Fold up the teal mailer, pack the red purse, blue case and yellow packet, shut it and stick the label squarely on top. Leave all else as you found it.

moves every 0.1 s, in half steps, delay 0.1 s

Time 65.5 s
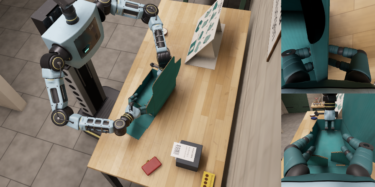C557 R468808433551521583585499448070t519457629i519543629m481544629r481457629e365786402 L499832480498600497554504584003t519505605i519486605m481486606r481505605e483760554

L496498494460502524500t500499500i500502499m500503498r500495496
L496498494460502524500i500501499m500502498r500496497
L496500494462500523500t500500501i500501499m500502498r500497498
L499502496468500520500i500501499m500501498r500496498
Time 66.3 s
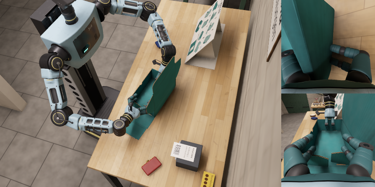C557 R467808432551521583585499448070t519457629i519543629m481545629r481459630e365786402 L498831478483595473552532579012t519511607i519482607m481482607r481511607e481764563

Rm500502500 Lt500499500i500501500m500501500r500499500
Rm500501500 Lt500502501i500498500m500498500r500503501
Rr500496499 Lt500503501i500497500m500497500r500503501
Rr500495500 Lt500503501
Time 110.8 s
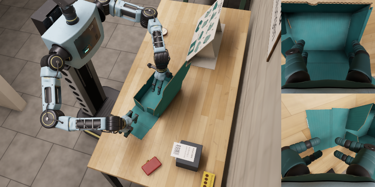C557 R451820398525590535553457573028t519477609i519521609m481521609r481479609e361770391 L496806458500600500559500581112t519566631i519434631m481434631r481566631e482749533

R486546487483500511500m500502500
R493516495
hold
Rr500499500
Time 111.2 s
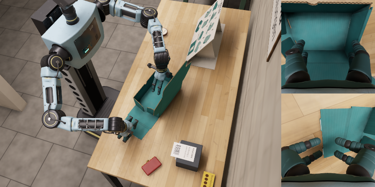C557 R449826396520594528555465576030t519477609i519523609m481523609r481477609e362770392 L496806458500600500559500581112t519566631i519434631m481434631r481566631e482749533

hold
hold
hold
L498498506
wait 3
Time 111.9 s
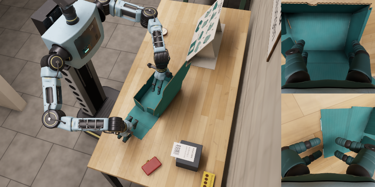C557 R449826396520594528555465576030t519477609i519523609m481523609r481477609e362770392 L496805458500600500559500581112t519566631i519434631m481434631r481566631e482749534

hold
R501518504 L499542502
R502536507 L499586504
R504542508 L499616504e487546489
R502536507 L499616504
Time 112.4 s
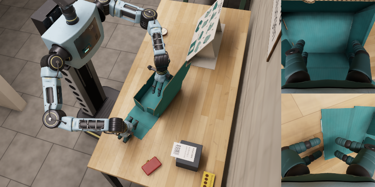C557 R449830397520594528555465576030t519477609i519523609m481523609r481477609e362772392 L496816458500600500559500581112t519566631i519434631m481434631r481566631e481754533

L497598503
R498508506 L497576503
R500506506t500499501 L499550504
R503504510
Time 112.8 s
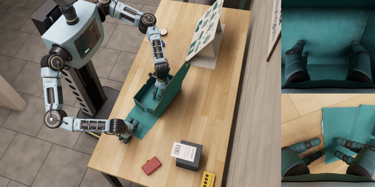C557 R449832397520594528555465576029t519478608i519523609m481523609r481478608e363773393 L496829458500600500559500581112t519567631i519434631m481434631r481567631e479759532

R509504516t500499502r500498502
R516504520 Lt500499500
R519504526t500498502r500497502
R517504523t500498502
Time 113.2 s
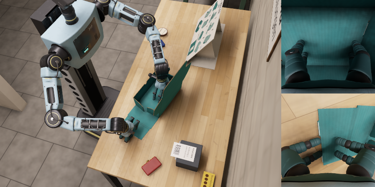C557 R451832399520594527555466576029t519478608i519523609m481523609r481478608e365774393 L496829458500600500559500581112t519567631i519434631m481434631r481567631e479759531

R512504519
R511502517r500499502 Lt500498501
R509498516t500501502
R510490514 Lr500498501
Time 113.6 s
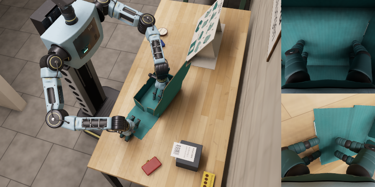C557 R451831400520594527555466576033t519474610i519523609m481523609r481474610e365774393 L496829458500600499559500581112t519567630i519434631m481434631r481567631e479759532

R509482516t500503499i500497499m500497499r500503499 L499516502502500501500t500497501
R509474516t500507496i500492496m500492496r500510495 Lr500497501
R511464517t500513492i500486491m500486492r500518489
R514458520t500517488i500482486m500482487r500524483 Lt500496502
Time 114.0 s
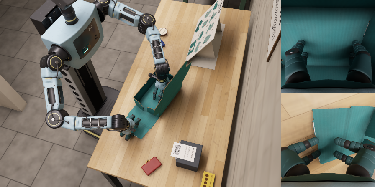C557 R452828400520594527555466576025t519476609i519516606m481516606r481476609e365773393 L496829458500600500559500581112t519568630i519435631m481435631r481568630e479759532

R519458526t500513492i500489492m500490493r500519488e512488496 Li500499500m500499500r500496502
R521460531t500508496i500496500m500496500r500512494 Lm500497500r500495502
R526464536t500496502i500516508m500516508r500488507 Lt500494502i500497499r500494502
R527468539 Lm500496499
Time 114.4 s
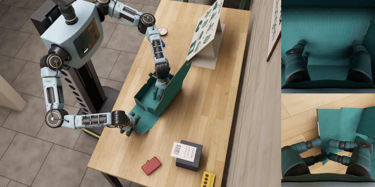C557 R454820404520594528555466577019t519478608i519512605m481513605r481487604e367771392 L496829459500600499559501581112t519568630i519436632m481436632r481568630e479759532

R529472540t500496503 Lt500494503i500496499r500493503
R529476540
R529482540 Lt500494503i500496499m500496499r500493503
R527486539r500498501 Lm500496498
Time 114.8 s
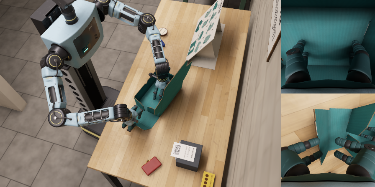C557 R457815408520594527555466577031t519476608i519522609m481523609r481478608e371771392 L497829459500600499559501581112t518567631i519435632m481435632r481567631e479759532

R518478527r500498501 Lt500494502i500496498r500493503
R507472509t500498503i500502501m500502501r500496502 Li500496498
R484478478506502496500r500496501
R463490449511502491500t500497503i500504503m500504503r500495503 Lt500494501r500493502
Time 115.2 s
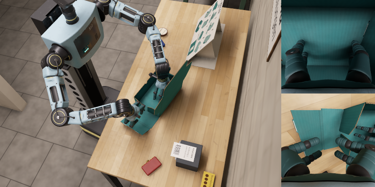C557 R458811410521594529555465576034t519474611i519524609m481524609r481475610e372770392 L497829459500600500559500581112t518566632i519434631m481434631r481566631e479759531

R451518434520500486500t500498501r500497502
R451542432528500480500t500496503i500505504m500505504r500496504
R460560444532500475500t500495503i500506504m500506504r500495504
R472566459532502475500i500505504m500505504 Lt500496502
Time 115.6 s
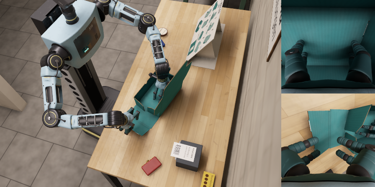C557 R451817400530585542550448569044t519469615i519529614m481530614r481470614e361770391 L497829459500600500559500581112t518565631i519433631m481433631r481566631e479759531

R484550473523502483500
hold
Li500498499
R500502500501500498500
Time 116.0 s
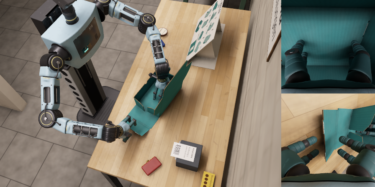C557 R450822398536580549547440565047t519468615i519532616m481532616r481469615e357772392 L497829459500600500559500581112t518565631i519433631m481433631r481566631e479759531

Lm500499499
Lt500496501
Li500498500
Lm500499500
R500502500
R501502498 Lt500497502
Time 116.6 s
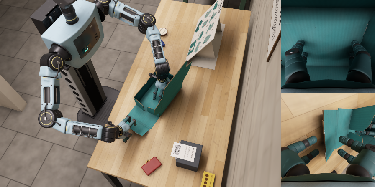C557 R450822398536580549547440565047t519468615i519532616m481532616r481469615e357772392 L497829459500600500559500581112t518565631i519433631m481433631r481566631e479759531

R501504498 Li500499499
Lm500499500r500494503
hold
Lm500499500
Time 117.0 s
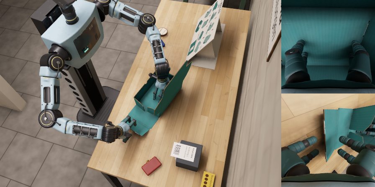C557 R450822398536580549547440565047t519468615i519532616m481532616r481469615e357772393 L496829458500600500559500581112t518566631i519434631m481434631r481567631e479759531

hold
Li500498500
R511510512 Lt501496501r500493502
R526526534503500499500
R542534555 Lr500493502
R550526568503500499500
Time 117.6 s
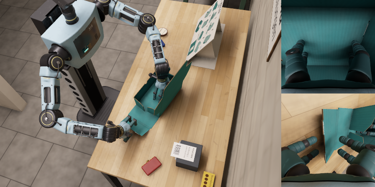C557 R452824401536579549546439564047t519468615i519532616m481532616r481469615e360775394 L496829458500600500559500581112t519566631i519434631m481434631r481566631e479759531

R551508566
R543488559
R532466547 Lt500496501
R526446536
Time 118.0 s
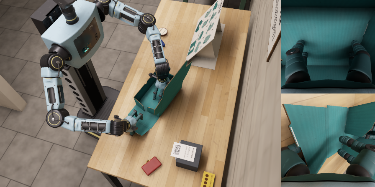C557 R460825411536579550546439564048t519468615i519532616m481532616r481468615e365777396 L497829458500600500559500581112t519566631i519434631m481434631r481566631e479759531

R524430534
R527424537 Lt500497502
R533422545e534484493 Li500499499
R540428554
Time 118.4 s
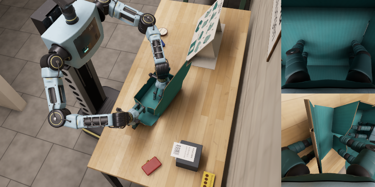C557 R464813417537579549546439564048t519468615i519532616m481532616r481468615e368776395 L496829458500600500559500581112t519566631i519434631m481434631r481566631e479759531

R546436563 Lr500492503
R550448570
R532462543
R494476492503500499500
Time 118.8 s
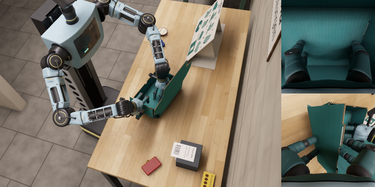C557 R471805426536579549546439564048t519468615i519532616m481532616r481468615e377775396 L496829458500600500559500581112t519566631i519434631m481434631r481566631e479759531

R459488441 Lt499496502
R437494413503500497500 Lt499496501
R428500401503500497500 Li500499500
R427508399505500498500
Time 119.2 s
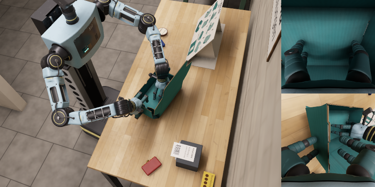C557 R465802418537578550546437563048t519468615i519532616m481532616r481468615e368772393 L496829458500600500559500581112t518566631i519434631m481434631r481566631e479759531

R427514399505500498500 Lt500496501
R429518399505500498500
R440516416
R461510446 Lm500501500
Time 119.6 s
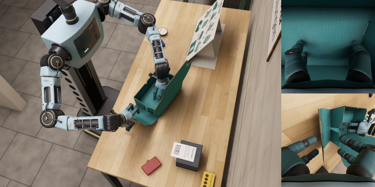C557 R452804401539575553544434561048t519468615i519532616m481532616r481468615e357769391 L496829458500600500559500581112t518566631i519434631m481434631r481566631e479759531

hold
hold
R500502500500500500500 Li500499500r500492502
hold
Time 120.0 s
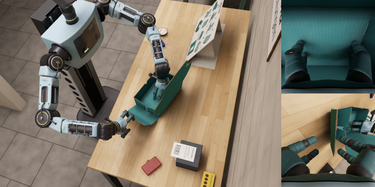C557 R450805398539575553544434561048t519468615i519532616m481532616r481468615e356768390 L496829458500600500559500581112t518566631i519434631m481434631r481566631e479759531

hold
R499522497503500499500 Lt500497502
R497544497 Lm500500501
R500568500503500499500 Li500500501
R506576508
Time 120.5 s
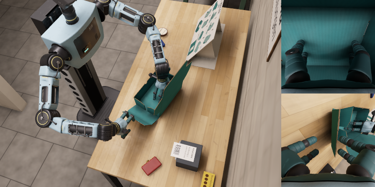C557 R450809397539575554544433560048t519468615i519532616m481532616r481468615e355770391 L496829458500600500559500581112t518566631i519434631m481434631r481566631e479759531

R523560531 Lr500493503
R539532554 Li500500499
R552492571e534512505
R556464577497500501500 Lt501496501
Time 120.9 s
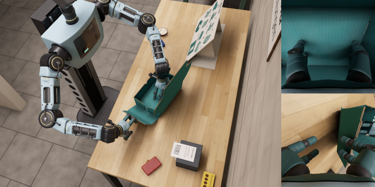C557 R455817404540574554544433560048t519468615i519532616m481532616r481468615e359774394 L496829458500600500559500581112t518567631i519434631m481434632r481566631e479759531

R559452580497500503500
R559452582497500503500 Li500499500m500500499
R559460580497500503500
R557470579495500502500
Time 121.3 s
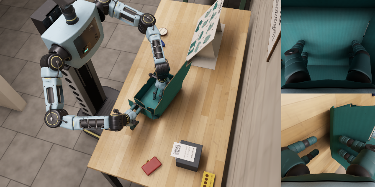C557 R464810417538576553545435561047t519468615i519531616m481532616r481468615e367775394 L496829458500600500559500581112t519566631i519434631m481434631r481566631e479759531

R553484573i500501500
R548500569495500502500m500501500 Lr500494503
R541520559 Lt500495501
R534536548494500504500t500501500i500500499m500500499
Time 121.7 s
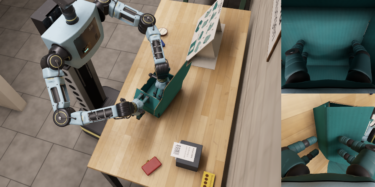C557 R472809428537578551546437563047t519468615i519532615m481531616r481468615e376777397 L496829458500600500559500581112t519566631i519434631m481434631r481566631e479759531

R524550534489500509500
R516558520481500512500r500501500
R509562511475500517500t500503499i500496499m500497500r500505499 Lm500500501
R504564506472500520500t500504498i500494498m500495499r500507498 Lt499497502r500493502
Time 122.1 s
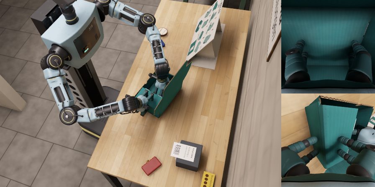C557 R475817432532584544549445568045t519469615i519530614m481530614r481469615e382778400 L496829458500600500559500581112t519565631i519434631m481434631r481566632e479759531

R501558503466500524500i500495499
R502550501464500526500m500496499 Lt499498502
R501542498464500526500r500502500
R499532496466500524500r500501500 Lr500494502
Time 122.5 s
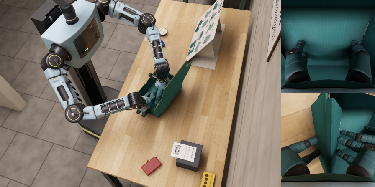C557 R475825432522593530554463575038t519473613i519526613m481526613r481474613e389777403 L496829458500600500559500581112t518566632i519434631m481434631r481566631e479759531

R496524492469500523500t500501500i500498500m500498500r500502500
R494518492472500520500t500503498i500495497m500496497r500505497
Rt500504498i500495497m500495497r500505497
R496508494t500504498i500494497m500494497r500505497 Lt500498500r500494501
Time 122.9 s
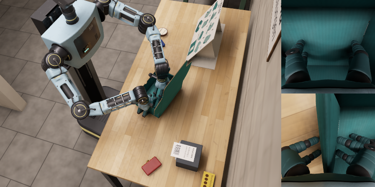C557 R474829431510599513558484580033t519475612i519524612m481524611r481477612e395776405 L496829458500600500559500581112t518565632i519434631m481434631r481565631e479759531

R498504495497500503500t500504497i500494496m500494496r500505496
Rt500505495i500492494m500492494r500507494 Lr500495501
Rt500509494i500488492m500488492r500511492
Ri500488493m500488493r500511493 Lt500499500r500495502
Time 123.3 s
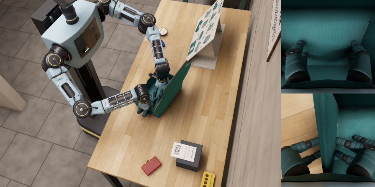C557 R474830431508599511558486580025t519480608i519521609m481521609r481480609e395776406 L496829458500600500559500581112t518565631i519434631m481434631r481565631e479759531

hold
Ri500490494m500490494r500509495 Lm500501500
Rm500490494r500509495
Rt500505498i500490494
